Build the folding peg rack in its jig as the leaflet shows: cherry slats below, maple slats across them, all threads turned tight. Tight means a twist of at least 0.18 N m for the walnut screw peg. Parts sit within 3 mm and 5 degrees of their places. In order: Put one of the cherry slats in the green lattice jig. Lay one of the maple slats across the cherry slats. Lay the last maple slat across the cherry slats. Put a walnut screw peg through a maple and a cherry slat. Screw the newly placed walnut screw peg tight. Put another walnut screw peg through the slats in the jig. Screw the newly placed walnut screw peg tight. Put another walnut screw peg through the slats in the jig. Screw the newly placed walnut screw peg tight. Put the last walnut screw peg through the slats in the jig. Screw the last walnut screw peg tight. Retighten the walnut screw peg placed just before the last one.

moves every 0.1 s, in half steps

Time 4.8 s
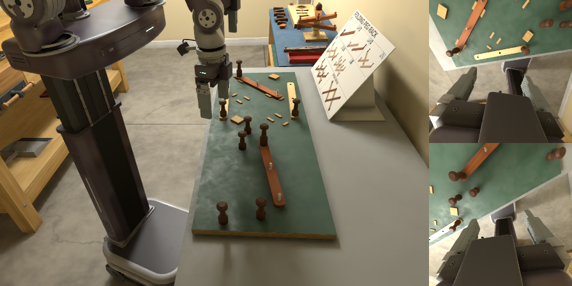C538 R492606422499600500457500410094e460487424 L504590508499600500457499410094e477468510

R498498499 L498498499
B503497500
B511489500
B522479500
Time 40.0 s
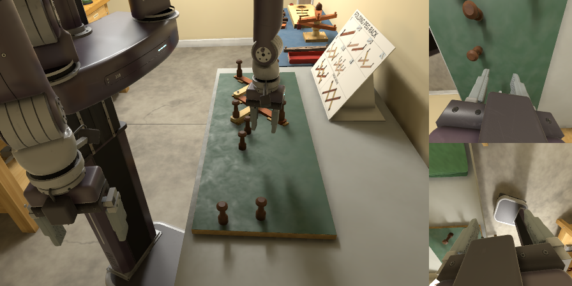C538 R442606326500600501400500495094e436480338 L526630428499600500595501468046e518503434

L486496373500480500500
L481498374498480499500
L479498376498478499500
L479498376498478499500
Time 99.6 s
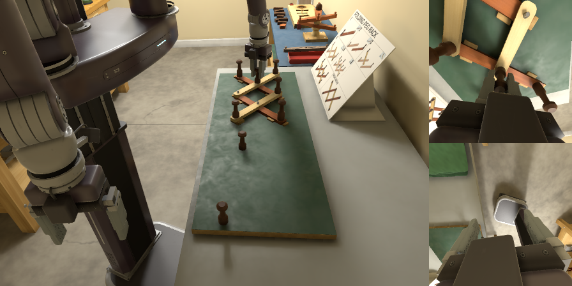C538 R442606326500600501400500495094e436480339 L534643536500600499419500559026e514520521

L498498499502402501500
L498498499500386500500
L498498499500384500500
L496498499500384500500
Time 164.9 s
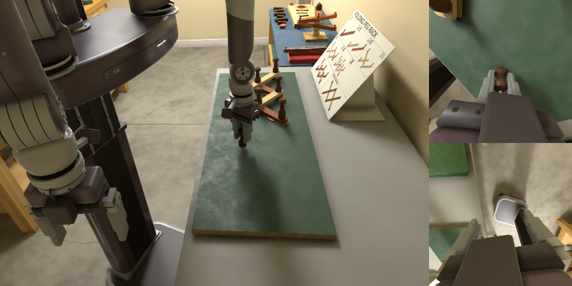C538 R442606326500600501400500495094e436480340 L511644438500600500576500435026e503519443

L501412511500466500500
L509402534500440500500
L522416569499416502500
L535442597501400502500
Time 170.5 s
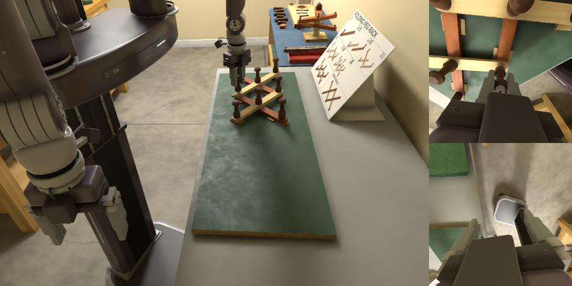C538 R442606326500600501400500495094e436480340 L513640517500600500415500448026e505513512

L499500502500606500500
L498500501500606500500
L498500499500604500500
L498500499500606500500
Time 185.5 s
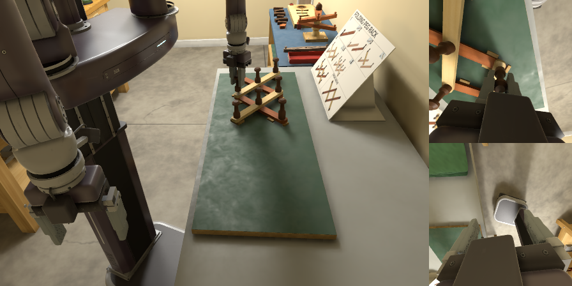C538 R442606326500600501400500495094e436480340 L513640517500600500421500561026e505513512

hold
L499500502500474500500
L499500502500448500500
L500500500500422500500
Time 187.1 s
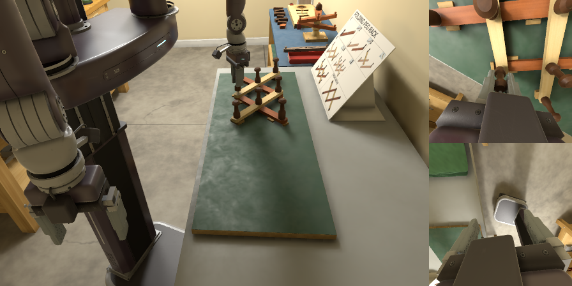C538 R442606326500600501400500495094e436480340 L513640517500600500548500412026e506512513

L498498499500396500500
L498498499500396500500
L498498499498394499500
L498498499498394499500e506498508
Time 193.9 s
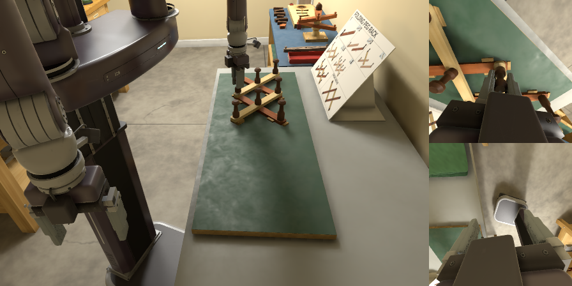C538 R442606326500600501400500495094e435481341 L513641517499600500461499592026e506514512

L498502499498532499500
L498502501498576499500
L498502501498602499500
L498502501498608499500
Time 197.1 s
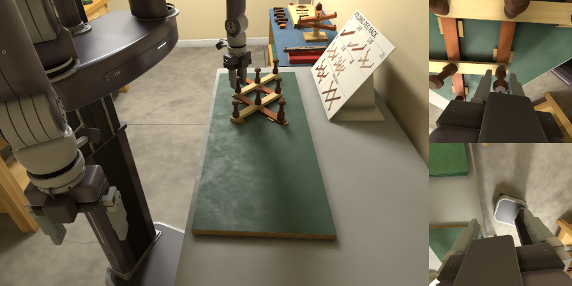C538 R442606326500600501400500495094e435481341 L513642517500600500424500435036e506515512

L498498499498392499500
L498498499500392500500
L498500499500392500500
L498498499500394500500
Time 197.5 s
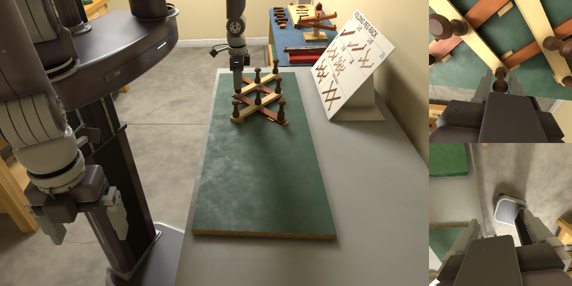C538 R442606326500600501400500495094e435481341 L513642517500600500498500400036e505515512

L498498499500394500500
L498498499498394499500
L498500499498394499500
L498500499500394500500
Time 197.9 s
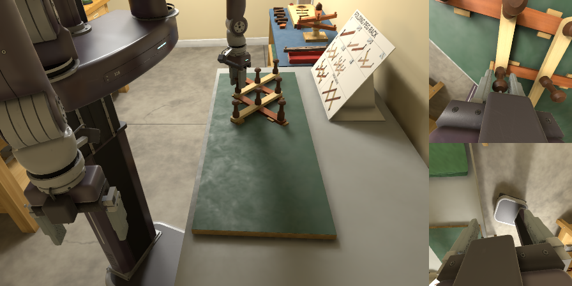C538 R442606326500600501400500495094e435481341 L513642517500600500572500430036e506515513

L498500499500392500500
Re499500502 L498498499500394500500e510498509
L496498499500394500500
L498500501500394500500
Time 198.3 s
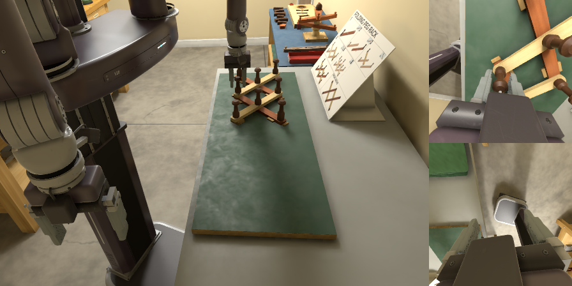C538 R442606326500600501400500495094e435481341 L513642517499600500600501506036e507514513

L498500499500394500500
L500498500499394498500
L500496500501392498500
L498496499500392500500
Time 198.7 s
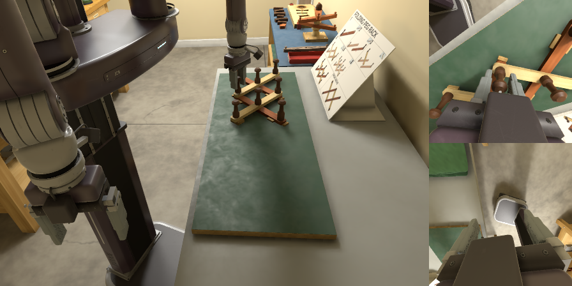C538 R442606326500600501400500495094e435481341 L513642517500600500563500578036e505515512

L498500499500394500500
L498500499500394500500
L498498499500394500500
L498498499500402500500
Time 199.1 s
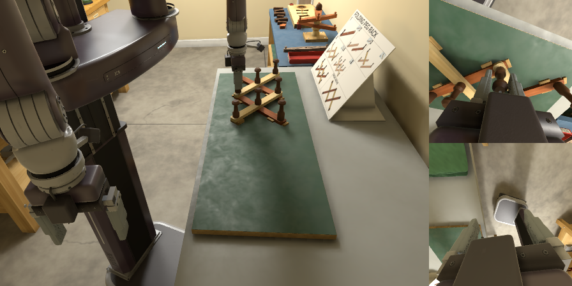C538 R442606326500600501400500495094e435481341 L513642517500600500496500600036e506515512

L498498499500440500500
L498498499500480500500
hold
hold
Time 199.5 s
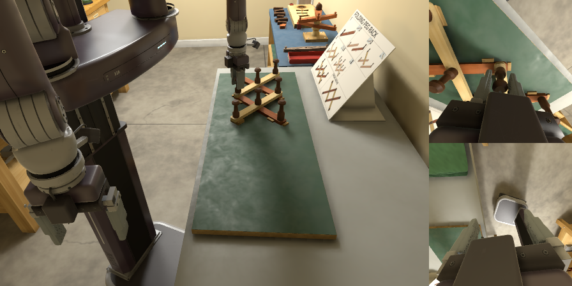C538 R442606326500600501400500495094e435481341 L513642517499600500459500591036e506515512

L500500500500550500464
L500500500501600498500
L498498499501616498500
L498498499500616500500
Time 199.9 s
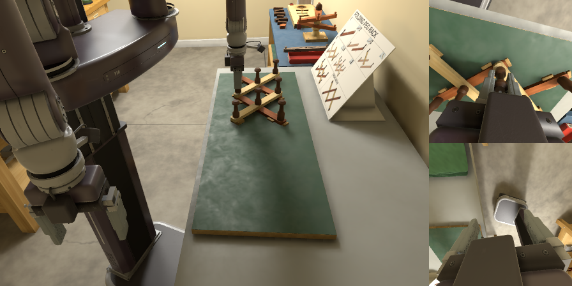C538 R442606326500600501400500495094e435481341 L513642517500600500518500598026e505515512

L500498500500616500500
L500498500500616500500
L498498499500614500500
L498498499500610500500
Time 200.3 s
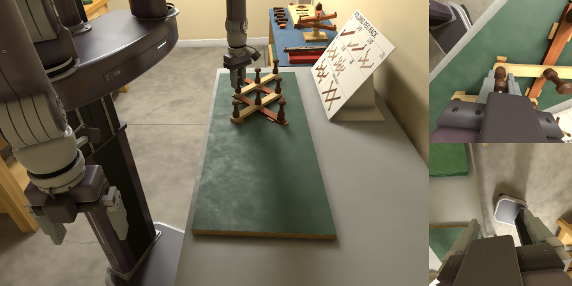C538 R442606326500600501400500495094e435481341 L513642517500600499588501548026e505515512

L498498499500598500500
L498498499502584501500
Re499500502 L498498499501580498500e516498511
L500498500500592500500
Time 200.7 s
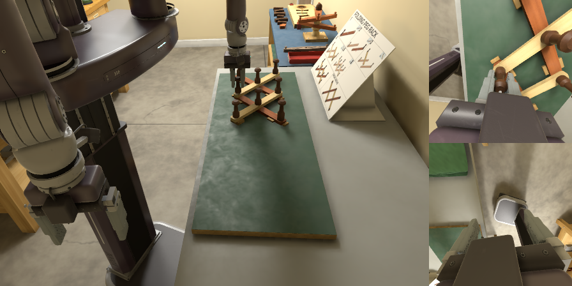C538 R442606326500600501400500495094e435481341 L513642517500600500598500481026e506515513

L500498500500608500500
L500498500501614498500
L500498500500614500500
L500498500500614500500
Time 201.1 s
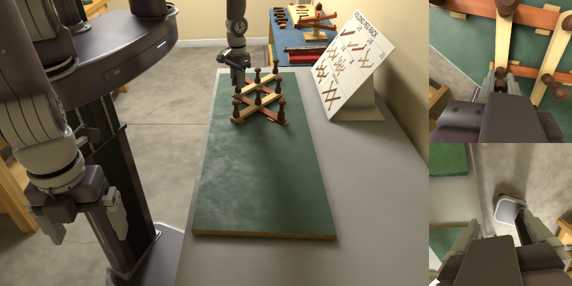C538 R442606326500600501400500495094e435481341 L513642517499600499550500413026e506515512

L498498499501614498500
L500498500501616498500
L500498500500614500500
L498498499500614500500
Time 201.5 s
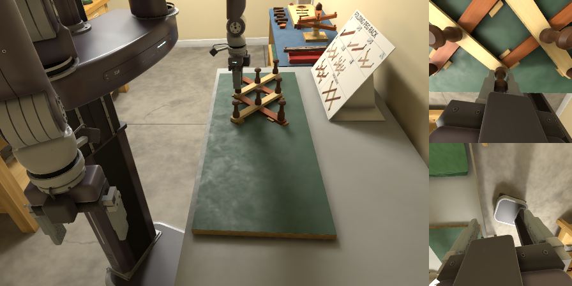C538 R442606326500600501400500495094e435481341 L513642517500600499464499407026e506515513

L498498499500614500500
L498498499502616501500
L500498500502616499500
L500498500501614498500
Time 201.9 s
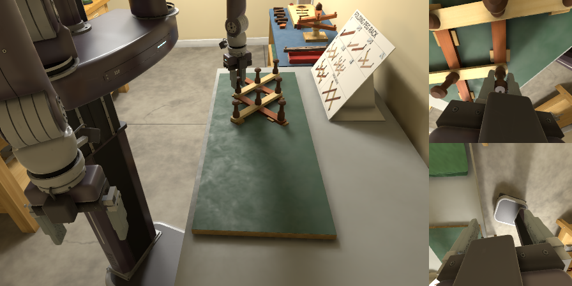C538 R442606326500600501400500495094e435481341 L513642517500600499405499470026e506515512

L500498500500614500500
L500498500501616498500
L498498499501606498500
L498498499500564500500
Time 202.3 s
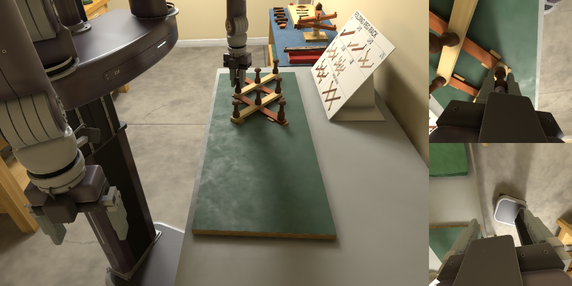C538 R442606326500600501400500495094e435481341 L513642517499600500415500552026e506515512

L500498500500522500500
hold
hold
L498498499501450498510
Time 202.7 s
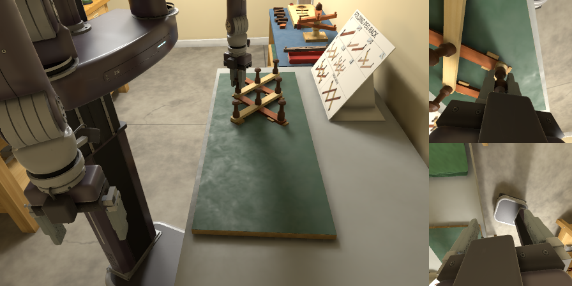C538 R442606326500600501400500495094e435481341 L513642517499600500420500561026e506515512

L498498499501400498500
L500498500498384499500
L498498499498384499500
L498500499500386500500
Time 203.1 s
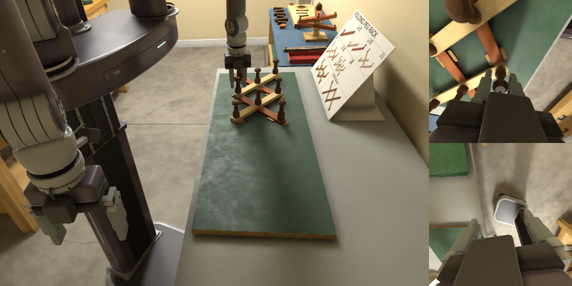C538 R442606326500600501400500495094e435481341 L513642517500600499401500483036e505515512

L498500499500386500500
L500498500500386500500
L498498499498386501500
L498498499498386501500
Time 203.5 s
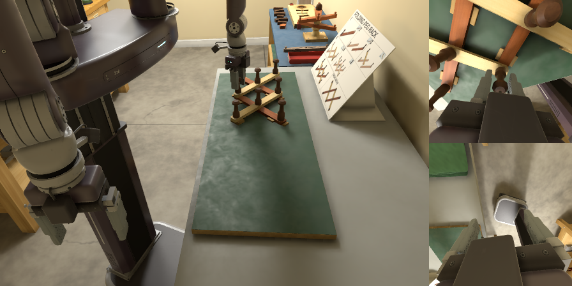C538 R442606326500600501400500495094e435481341 L513642517500600499450499413036e506515512

L498500499500384500500
L498500499500386500500
L498498499500386500500
L498498499500386500500
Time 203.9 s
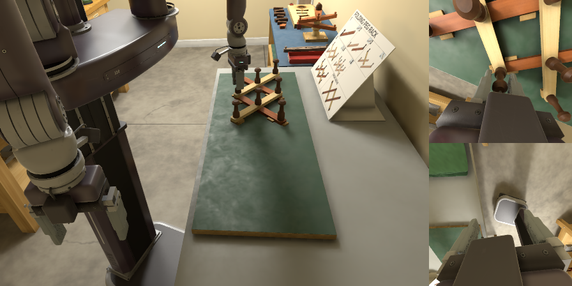C538 R442606326500600501400500495094e435481341 L513642517500600500536500407036e506515512

L498498499500386500500
L496498499498386499500
L498498499500386500500
L498500501500386500500e507500506
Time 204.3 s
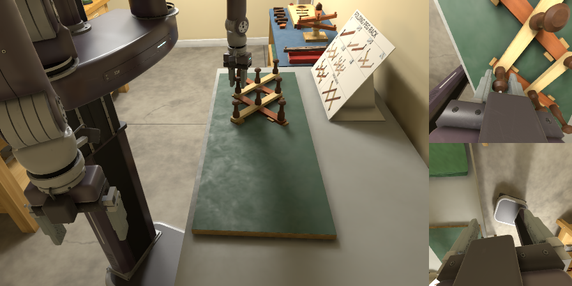C538 R442606326500600501400500495094e435481341 L513642517499600500595500469036e507515513

L498500501500386500500e505500504
L498498499499386498500e499502498
L500498500501386498500e498498499
L498498499499386498500e500500500
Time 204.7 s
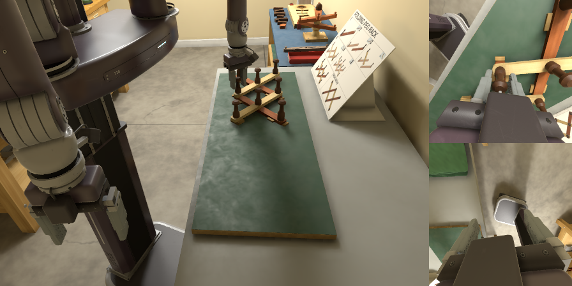C538 R442606326500600501400500495094e435481341 L513642517499600500584501554036e507515513

L500498500499386498500e501500502
L500498500499388498500e501500502
L498498501500392500500
L496500499498392499500
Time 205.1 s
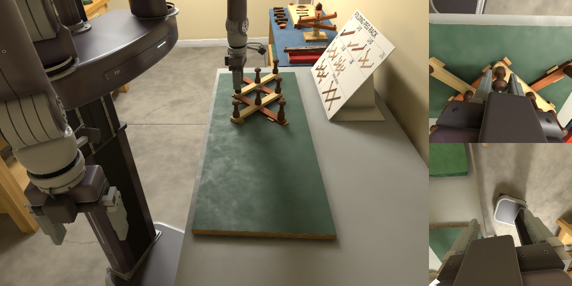C538 R442606326500600501400500495094e435481341 L513642517499600500515500599036e507515513

L498498499499390498500
L498498499501426498500
L498498499502472501500
hold
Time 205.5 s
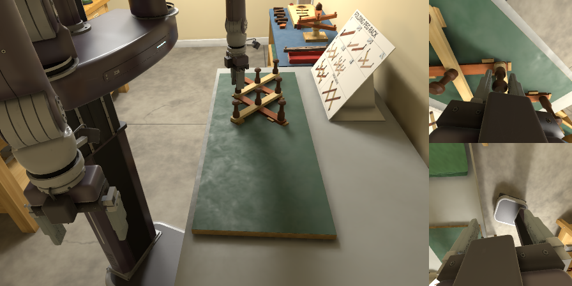C538 R442606326500600501400500495094e435481341 L513642517500600500461500592036e505515512

hold
L500498500500550500464
L500498500500600500500
L498500499500616500500
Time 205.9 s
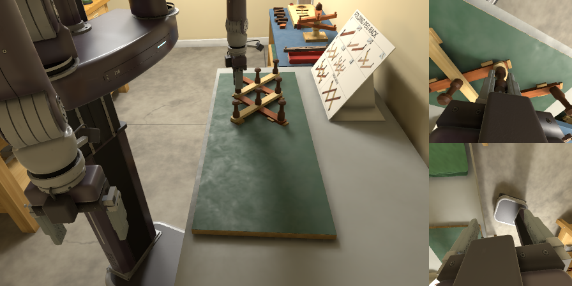C538 R442606326500600501400500495094e435481341 L513642517500600500497500600025e506515512

Re501500498 L498500499500616500500e488504492
Re501500496 L498500499500614500500e481504486
Re501500496 L498500499500614500500e483504487
Re501500496 L498500499500614500500e486504490
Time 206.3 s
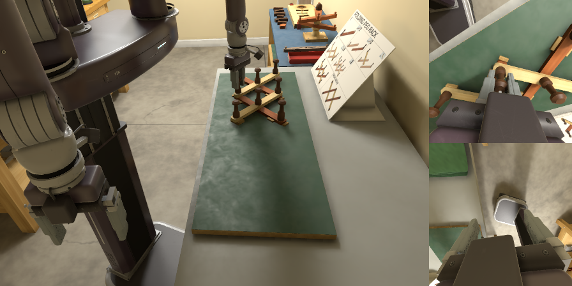C538 R442606326500600501400500495094e435481341 L513642517500600500576501565025e503516510

Re501500496 L498500499500614500500e488502492
L500500500500616500500
Re501500498 L500500500500616500500e493502496
L500500500500616500500
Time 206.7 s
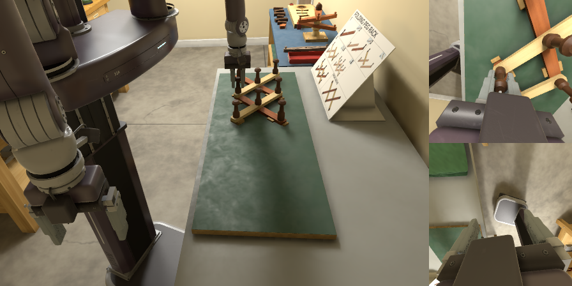C538 R442606326500600501400500495094e436480340 L513642517500600499599500483025e501516508

L500500500500616500500
Re501500498 L500500500500616500500e493502496
L500500500501616498500
L500500500501616498500
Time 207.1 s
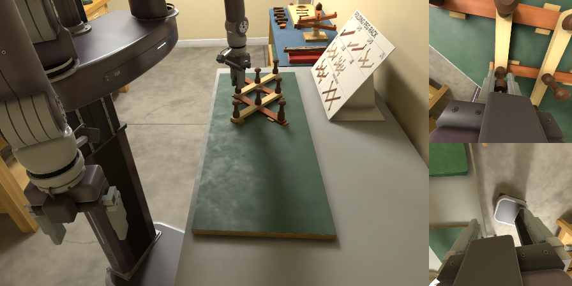C538 R442606326500600501400500495094e436480340 L513642517500600499549499413025e500517508

L500500500500616500500
L500500500500616500500
L500500500500614500500
Re501500498 L500500500500614500500e493502494
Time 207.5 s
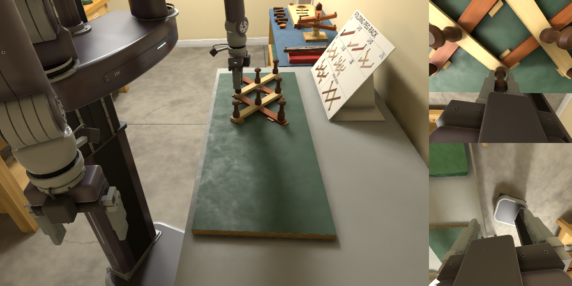C538 R442606326500600501400500495094e436480340 L513642517500600499464499407025e499517507

L500500500501616498500
L500500500501616498500
L500500500502616501500
L500500500502616499500
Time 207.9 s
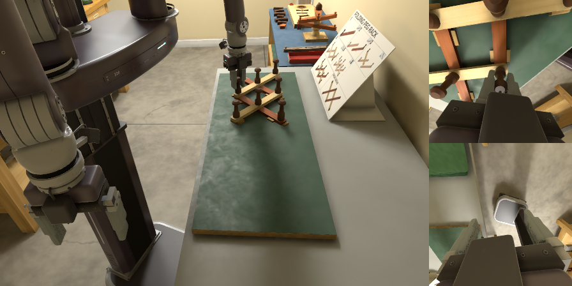C538 R442606326500600501400500495094e436480340 L513642517499600499405499469025e498517506

L500500500501616498500
Re501500498 L500500500501616498500e493502494
L500500500501608498500
L500500500501566498500
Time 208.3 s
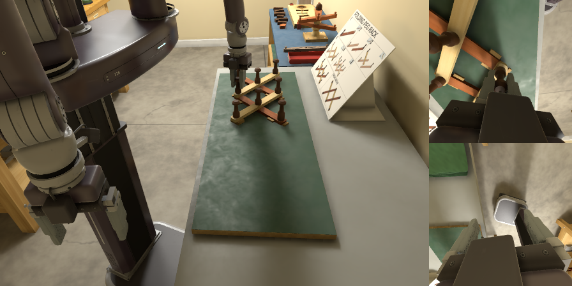C538 R442606326500600501400500495094e436480340 L513642517499600499415500552025e498517506

L500498500500522500500
hold
hold
L500500500500450500510
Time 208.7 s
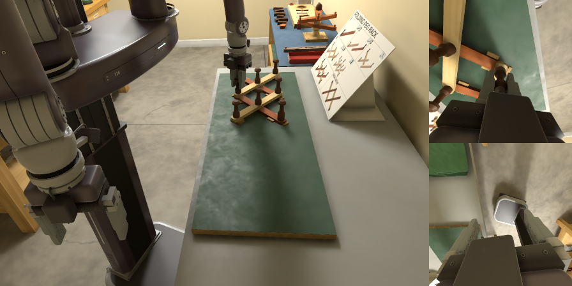C538 R442606326500600501400500495094e436480340 L513642517499600500420500560025e498517506

L500500500500402500500
L498500499500386500500
L498498499500384500500
L498498499500384500500
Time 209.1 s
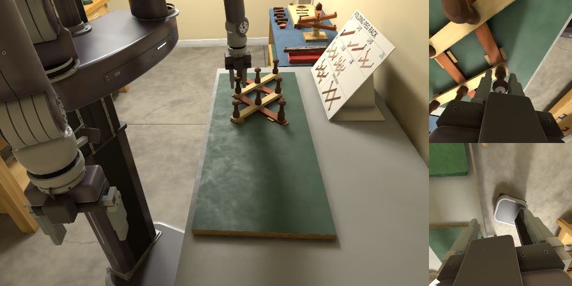C538 R442606326500600501400500495094e436480340 L513642517500600500401499484035e498517506

L498498499500384500500
L498498499500384500500
L500498500500384500500
L500500500500384500500
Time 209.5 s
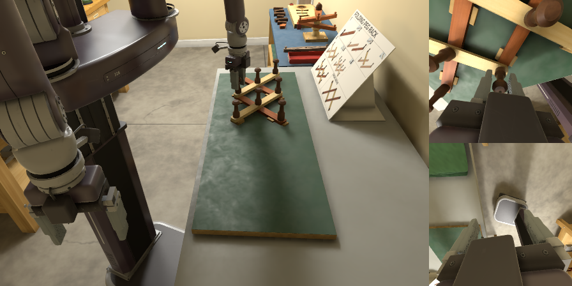C538 R442606326500600501400500495094e436480340 L513642517500600500450499413035e498517506

L498500499498384499500e505498505
L498498499498384499500
L498498501500386500500
L498500499500386500500
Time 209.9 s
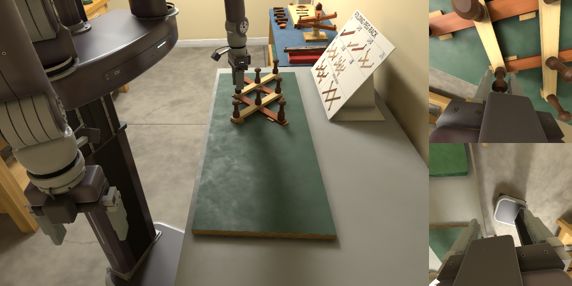C538 R442606326500600501400500495094e436480339 L513642517500600499535499406035e500517508

L498498499500384500500e502500499
L498498499500384500500
L500498500500384500500
L500498500500384500500
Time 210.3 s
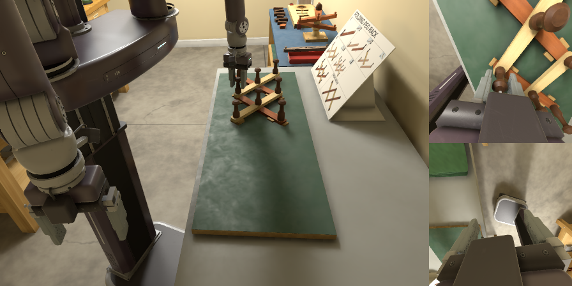C538 R442606326500600501400500495094e436480339 L513642517500600500591500458035e501516508

L498500499500386500500
L498500499498384499500
L499498502501384498500
L498498499500386500500
